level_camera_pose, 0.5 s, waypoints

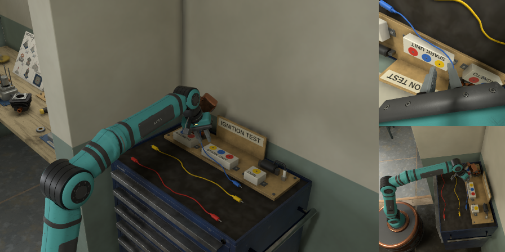R 72 883 1408, 34 92 20, -94 31 18, 26. Camera 991, 1 50 86, 100 -1 0
R518721602534592520406531518026

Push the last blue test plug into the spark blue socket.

R539724583517596478405510470026
